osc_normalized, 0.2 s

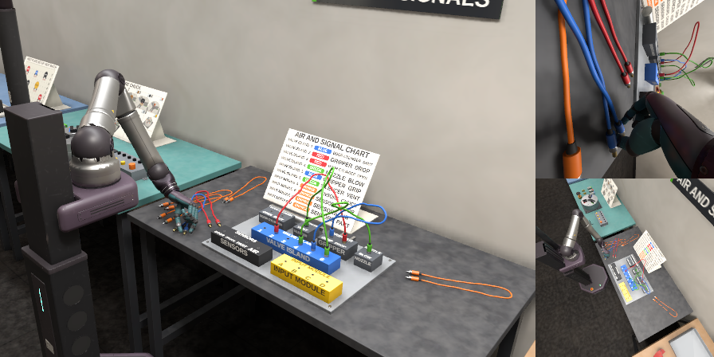R 363 -26 813, -49 -44 -75, 67 -74 0, 10, tips 14 29 125, 15 64 126, 6 44 74, -10 40 66, -22 39 60. Base. Camera -658 -1324 1726, 68 61 -40, 67 -74 2

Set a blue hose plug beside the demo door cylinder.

[0.028, 0.026, 0.000, 0.000, 0.000, 0.000, 0.80, 0.000, 0.000, 0.000, 0.000, 0.000, 0.000, 0.000, 0.000, 0.000, 0.000, 0.000, 0.000, 0.000, 0.000, 0.000, 0.000, 0.000, 0.000]
